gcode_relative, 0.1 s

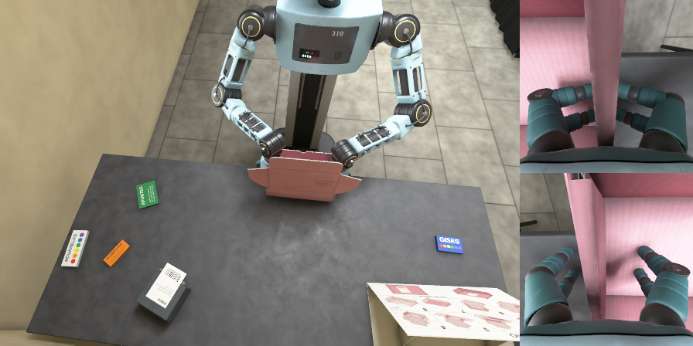R 414 -137 768, 0 -1 -100, 0 100 -1, 84, tips 18 -50 131, 19 49 131, -19 50 131, -19 -50 131. L 420 101 760, 0 0 -100, 2 100 0, 3, tips 19 10 106, 19 -9 106, -19 -9 106, -19 11 107. Base. Camera 961 -89 1807, -47 -8 -88, -12 99 -3

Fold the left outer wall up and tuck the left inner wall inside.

T1 G91 G1 X0.0 Y0.0 Z0.0 A0.0 B0.0 C0.0 S91.9
T1 M100 (index) 0.0 1.6 0.1
T2 G91 G1 X0.0 Y0.0 Z0.0 A0.0 B0.0 C0.0 S0.0
T2 M100 (thumb) 0.0 -1.7 -2.2
T2 M100 (index) 0.0 1.6 -2.4
T2 M100 (middle) 0.0 1.1 -1.0
T2 M100 (ring) 0.0 -1.0 -1.1
